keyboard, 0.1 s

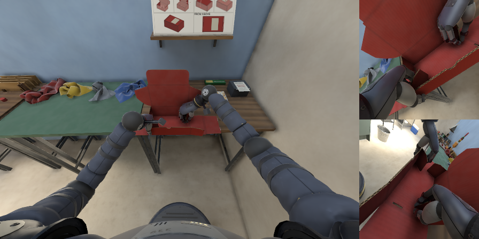R 37 540 466, 0 100 2, -100 0 2, 0, tips 16 38 123, 20 54 124, 5 50 124, -12 49 121, -25 51 109. L -154 519 386, 0 100 0, 1 0 -100, 22, tips 13 -26 125, 21 -63 126, 4 -62 126, -13 -61 122, -28 -64 109. Base. Head 1 49. Camera 1426, 0 75 66, 100 0 0

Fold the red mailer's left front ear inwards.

L> d4 f1 w1 x16 thumb 1 -12 -3 index 0 3 -2 middle 0 1 -1 ring 0 1 0 little 0 1 0
